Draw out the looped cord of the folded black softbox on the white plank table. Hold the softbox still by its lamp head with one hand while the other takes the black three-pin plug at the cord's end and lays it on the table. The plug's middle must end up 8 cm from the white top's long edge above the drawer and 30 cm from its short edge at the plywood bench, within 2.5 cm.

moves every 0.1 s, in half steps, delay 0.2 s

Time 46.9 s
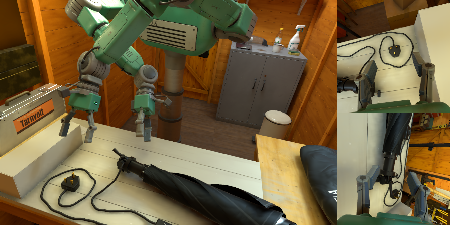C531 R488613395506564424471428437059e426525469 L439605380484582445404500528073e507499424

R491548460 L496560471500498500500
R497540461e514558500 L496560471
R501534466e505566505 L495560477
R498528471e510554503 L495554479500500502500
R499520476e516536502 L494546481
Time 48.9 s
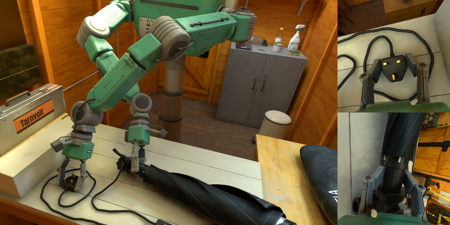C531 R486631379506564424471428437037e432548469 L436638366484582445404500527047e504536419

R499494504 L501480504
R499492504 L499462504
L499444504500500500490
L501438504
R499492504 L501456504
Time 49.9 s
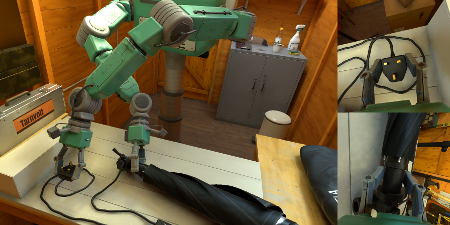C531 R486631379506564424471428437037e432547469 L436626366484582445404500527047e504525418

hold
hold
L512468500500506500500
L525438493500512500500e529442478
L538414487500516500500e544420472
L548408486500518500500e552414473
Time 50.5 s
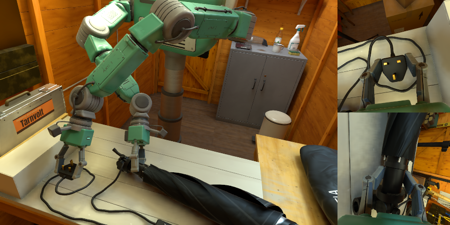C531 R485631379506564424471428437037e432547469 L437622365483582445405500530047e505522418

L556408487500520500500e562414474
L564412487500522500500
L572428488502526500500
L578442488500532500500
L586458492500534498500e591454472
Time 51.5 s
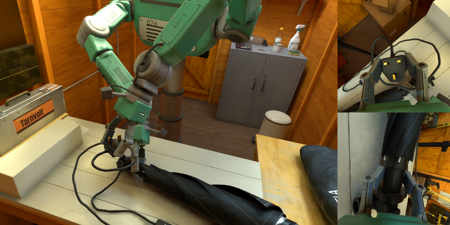C531 R486631379506564424471428437037e432547469 L475591357457582461432500574047e546484405

L598500505500538498500
L594500507500538498500
L592502508500536500500
L591504510500536500500
L591508514500538498500
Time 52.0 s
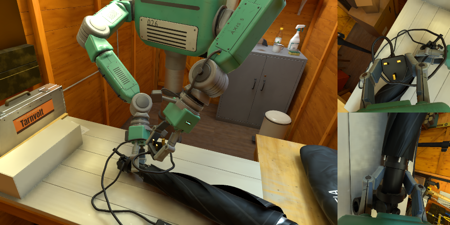C531 R486631379506564424471428437037e432547469 L499592357447582476458500591047e571480402

L589510516500536498500
L590514520500536498500e529508498
L594518525500536498500e519510496
L589518528500534500500e509510495
L583518529500530500500e509512493
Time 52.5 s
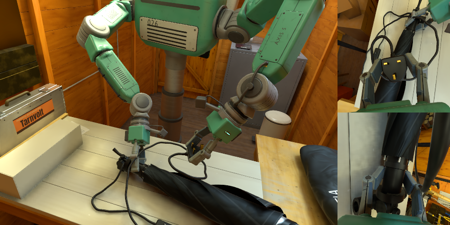C531 R486631379506564424471428437037e431547469 L526596361442582497495500600047e585480403

L571518528500526498500e501512492
L559516526500522498500e499514492
L534508517e497512492
hold
L499496504
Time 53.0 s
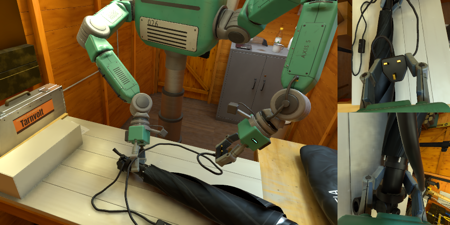C531 R486631379506564424471428437037e431547469 L546601368443582511519500598047e589482403

hold
hold
hold
L499494504498502500500
L497494504
L497496504500500500500
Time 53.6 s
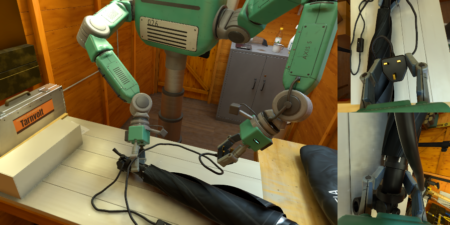C531 R486631379506564424471428437037e431547469 L546601368444582511519499598047e589482403

L499496504
hold
hold
L523496497
L546496490500502500500
L562500488
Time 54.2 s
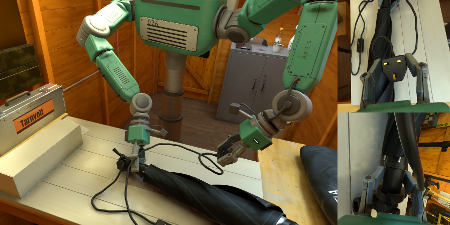C531 R486631379506564424471428437037e431547469 L546601368444582512520500598047e589482403

L566504493500504500500
L561506498
L552506503
L530502504498502498500
hold
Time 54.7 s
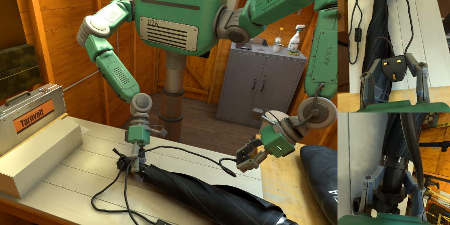C531 R486631379506564424471428437037e431547469 L561603365444581513522499598047e595485402

hold
hold
hold
L499466494500498500500
L496434481500494500500e466470510
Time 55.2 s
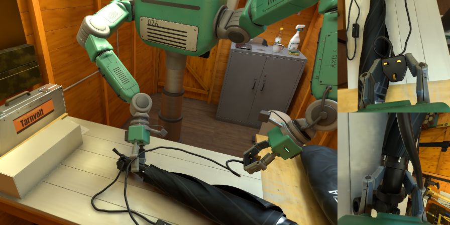C531 R486631379506564424471428437037e431547469 L565604365444582513523500597047e596485403

L489408474500492500500e455456518
L485400474500492500500e461456523
L483398474498490500500
L483406479498490502500
L482418485500492502500
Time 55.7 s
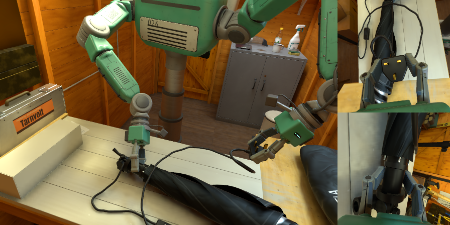C531 R486631379506564424471428437037e431547469 L563587359444582511517499598047e589475408

L485432490500494500500e472480512
L491458495500496500500e475492503
hold
hold
hold
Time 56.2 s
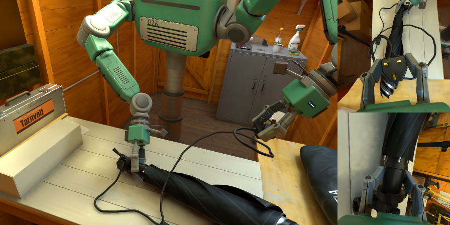C531 R486631379506564424471428437037e431547469 L559569355443582506511500599047e582466415

L499496504
hold
L497494506
hold
hold
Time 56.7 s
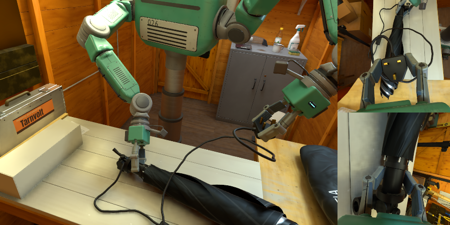C531 R486631379506564424471428437037e431547469 L559569355443582506511500599047e582466415

hold
hold
hold
L495520522
L491548539500502500500
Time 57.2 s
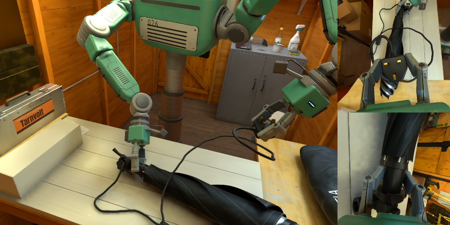C531 R486631379506564424471428437037e431547469 L559569355443582506511500599047e582466415

L489566551500504500500
L488574557500506500500
L486578561500506500500
L483580562
L481580562498502500500
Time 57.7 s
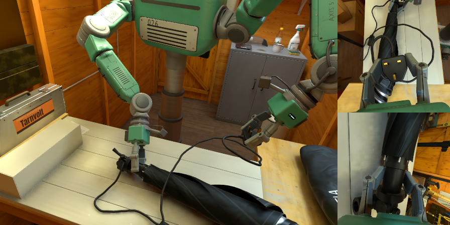C531 R486631379506564424471428437037e431547469 L557580362443582508513500599047e584469412

L479580562
L475576563
L469572564
L459564567500498500500
L448558568500494500500e563580478
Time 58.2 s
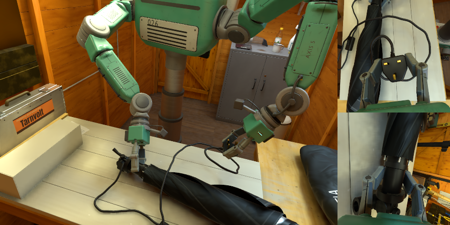C531 R486631379506564424471428437037e431547469 L552605380443582509515500599047e593481405

L440550569500492500500e579596484
L434542568500490500500e576608488
L431534563500490500500e564616493
L434528558500492500500e541614494
L439526546500492502500e515598490
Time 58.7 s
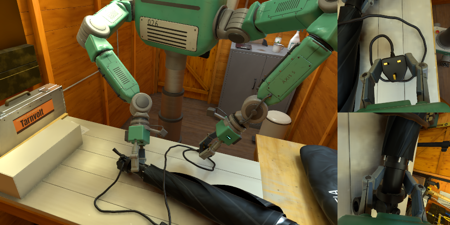C531 R486631379506564424471428437037e431547469 L537621397443582506510500599047e611504400

L444526539500494502500e500584488
L454526530500496502500e491572489
L463526521
L472524514500498502500
L478518511
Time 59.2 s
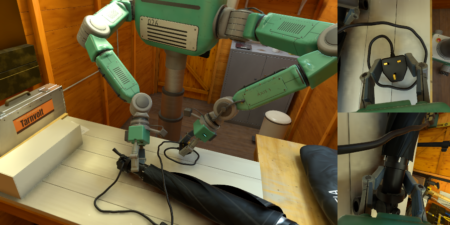C531 R486631379506564424471428437037e431547469 L522630408443582502504500600047e616529398

L489508509
hold
hold
hold
hold
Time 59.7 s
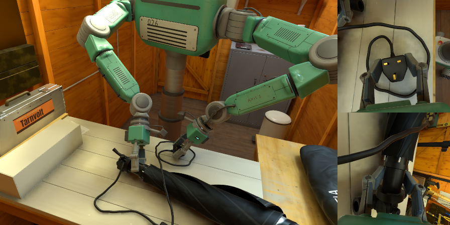C531 R486631379506564424471428437037e432547469 L518634409442582502503500600047e613536396

L499498504
L499500504
L499506504
L500508502
L500508502
L500504502500500500523
hold
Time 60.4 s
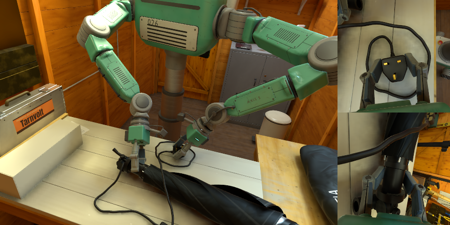C531 R486631379506564424471428437037e432547469 L518636409442582502503500600047e612537396

L501498504
hold
hold
hold
R499494504500500500522 L504486503
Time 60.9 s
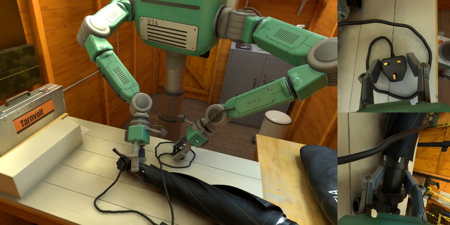C531 R486631379506564424471428437037e432547469 L518637409442582502503500600065e612537396

L510468501
L521448495
L532434488
R498490514 L539428479e531418522
R497482524 L542434473e523412523
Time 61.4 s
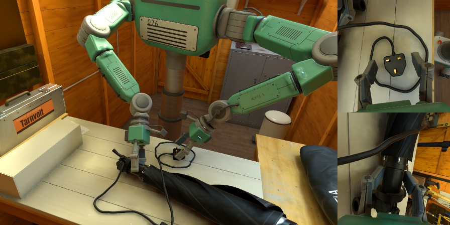C531 R486631378506564424471428437048e432547469 L521631408442582502503500600070e615532397

R495472534 L540442471
R492462545 L541446467
R488452557 L541452465
R485444563 L528468475
R483442564 L511486491
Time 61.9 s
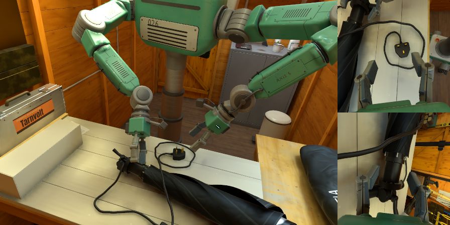C531 R485625385506564424471428437059e426542470 L532615401442581503503499600070e620508403

R482446558
R485454548
R490472529
hold
R500498502
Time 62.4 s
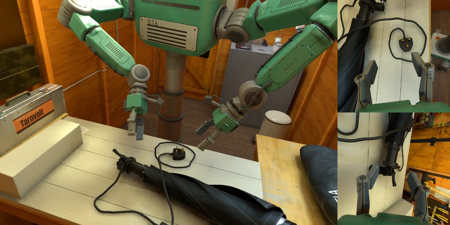C531 R481611400506564423471428437059e414530473 L536611397442582502503500600070e613496404

hold
hold
R499496504
R497496504
R497496504 L499498504
hold
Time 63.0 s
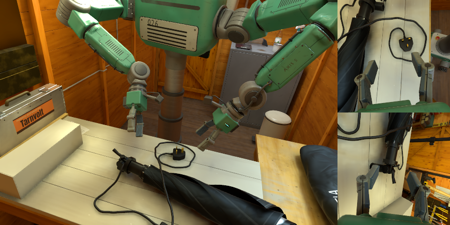C531 R481610401506564424471428437059e414528473 L536611397442582502503500600070e613496404

R499496504
hold
hold
hold
hold
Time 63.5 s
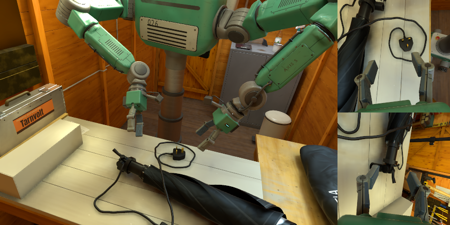C531 R480610401506564424471428437059e413528474 L536611397442582502503500600070e613496404

hold
hold
hold
hold
hold
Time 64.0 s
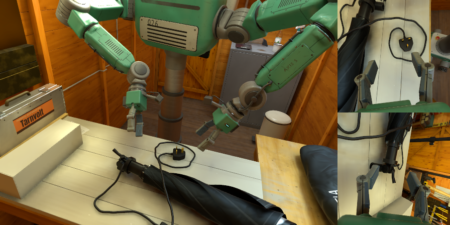C531 R480610401506564424471428437059e413528474 L536611397442582502503500600070e613496404

done
